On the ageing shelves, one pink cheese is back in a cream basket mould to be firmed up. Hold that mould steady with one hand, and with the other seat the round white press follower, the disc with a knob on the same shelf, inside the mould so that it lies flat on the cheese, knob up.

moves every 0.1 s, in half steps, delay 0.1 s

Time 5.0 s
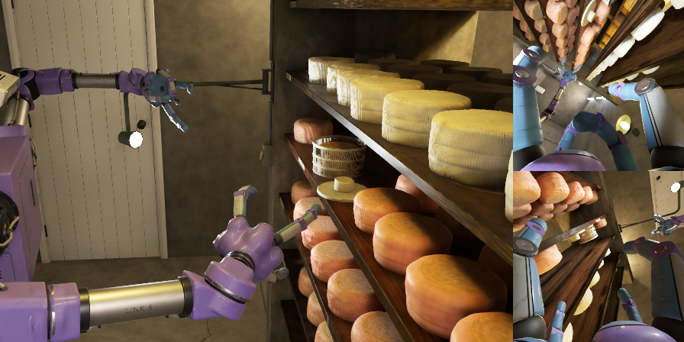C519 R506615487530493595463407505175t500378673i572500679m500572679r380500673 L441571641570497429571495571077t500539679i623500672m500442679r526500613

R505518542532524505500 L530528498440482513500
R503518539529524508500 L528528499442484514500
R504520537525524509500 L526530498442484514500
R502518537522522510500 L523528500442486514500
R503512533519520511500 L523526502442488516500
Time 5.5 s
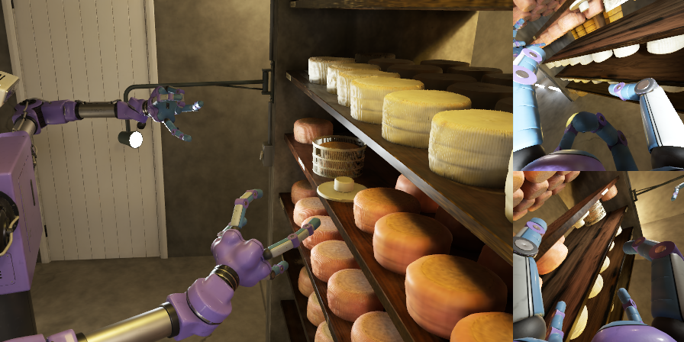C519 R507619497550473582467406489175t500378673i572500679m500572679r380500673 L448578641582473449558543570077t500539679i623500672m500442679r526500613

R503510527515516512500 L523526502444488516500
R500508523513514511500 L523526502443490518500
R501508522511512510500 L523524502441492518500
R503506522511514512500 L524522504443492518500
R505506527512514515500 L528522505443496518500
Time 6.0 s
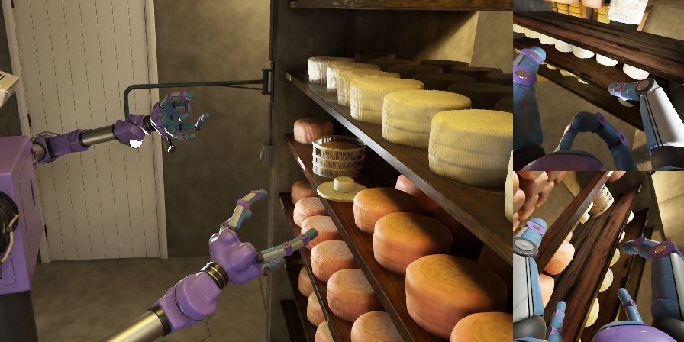C519 R509621503563469571475405481175t500378673i572500679m500572679r380500673 L454584643590467472542581540077t500539679i623500672m500442679r526500613

R504504531515514518500 L529522508442498520500
R508502532514514520500 L533522507441500524500
R510502533514514522500 L537522509440502526500
R510502533513512524500 L544522509438504527500
R512500532515512524500 L552524509437506529500
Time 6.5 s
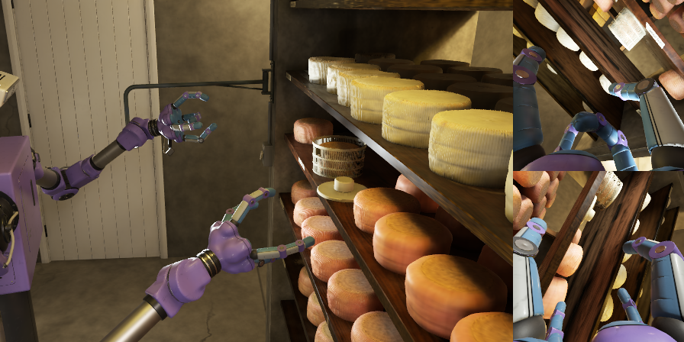C519 R511622511577473558489405470175t500378673i572500679m500572679r380500673 L464590645596477487522597489077t500539679i623500672m500442679r526500613

R514498534516512527500 L561524506436510531500
R517498538515510531500 L573526504436514533500
R517496542514508532500 L583526499434516537500
R518496544514506532500 L591522495436518539500
R518496551514506534500 L596520493440520539500
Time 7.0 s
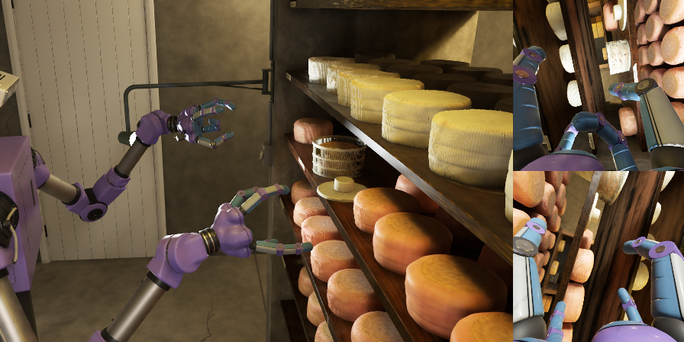C519 R516621521587486548510411456175t500378673i572500679m500572679r380500673 L484598645598499481488575435077t500539679i623500672m500442679r526500613

R518496557513504536500 L599518490444522540500
R518496565512502540500 L597516489446522539500
R519496572509500541500 L592512490449520537500
R517492574506498538500 L581512492454518535500
R516494571503498533500 L570510494462514531500
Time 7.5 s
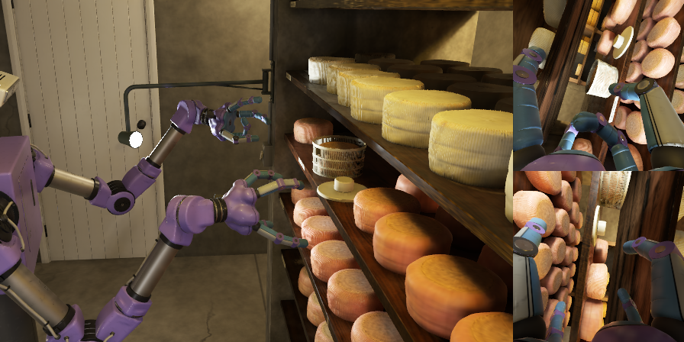C519 R522621538588511546537424447175t500378673i572500679m500572679r380500673 L508602639589518458454528416077t500539679i623500672m500442679r526500613

R514494562501498528500 L554510497470510526500
R515494554498498523500 L542508502476506519500
R512494538496498518500 L528508505482504515500
R510496527495498513500 L518506504488502511500
R506498515 L510504501
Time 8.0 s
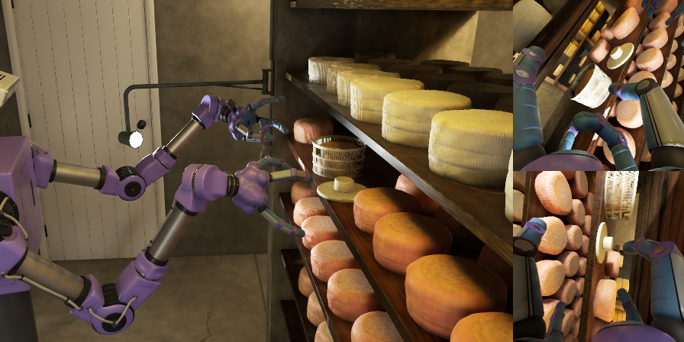C519 R525620550584529547552432448175t500378673i572500679m500572679r380500673 L518604638582523447445501416077t500539679i623500672m500442679r526500613

hold
L499500502500500500500
L499500502
hold
Lt500518500i484500507m500488499
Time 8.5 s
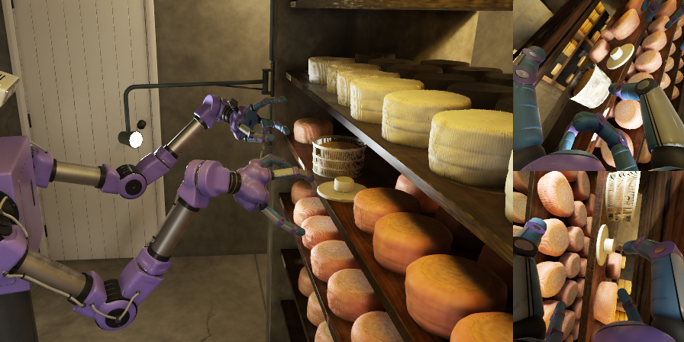C519 R525620551583529547553432449175t500378673i572500679m500572679r380500673 L519604638581523447445500416077t500539679i623500672m500442679r526500613

Lt500519501i482500508m500488500
Lt500520500i482500507
Lt500517500i482500506
Li481500505
Li481500504
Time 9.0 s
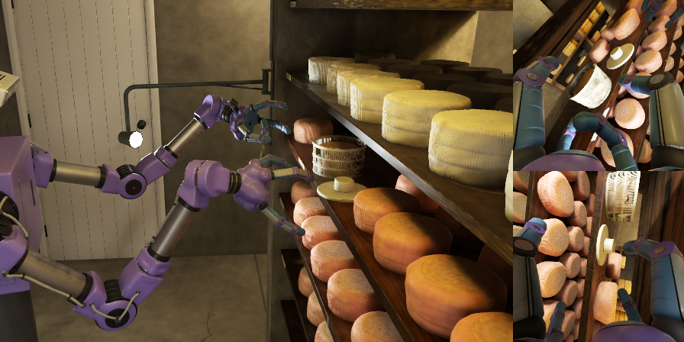C519 R525620551583529547553432449175t500378673i572500679m500572679r380500673 L519604638581523447445500416117t500567679i597500682m500431679r526500613

Li481500503
Li481500502
Li481500501
Li485500500
Li489500499
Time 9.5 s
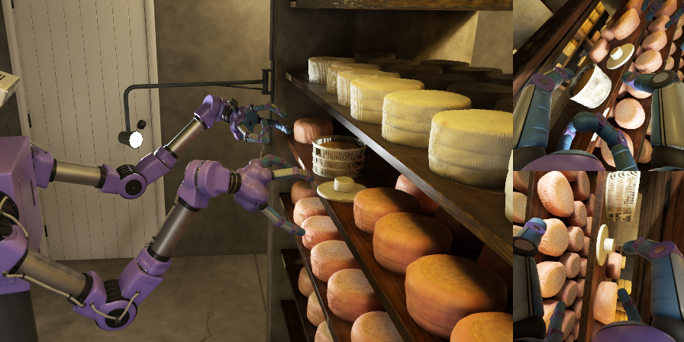C519 R525620551583529547553432449175t500378673i572500679m500572679r380500673 L519604638581523447445500416119t500569679i570500685m500431679r526500613

Li492500499
Li493500498
Li494500498
R509504505 L513504494500496500500i495500498
R519506513 L527506488500490500500i495500498
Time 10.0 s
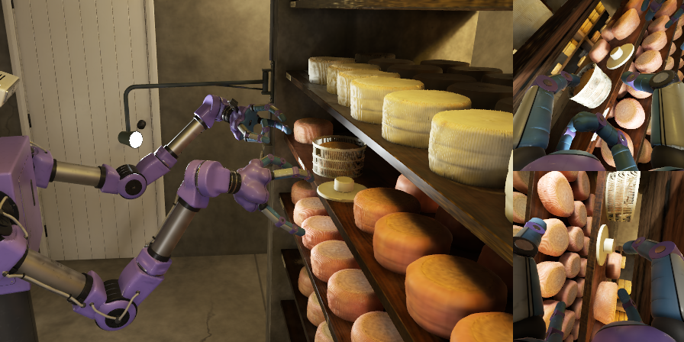C519 R526620551583529547553432449175t500378673i572500679m500572679r380500673 L519604638582523448446500416119t500570679i559500682m500431679r526500613

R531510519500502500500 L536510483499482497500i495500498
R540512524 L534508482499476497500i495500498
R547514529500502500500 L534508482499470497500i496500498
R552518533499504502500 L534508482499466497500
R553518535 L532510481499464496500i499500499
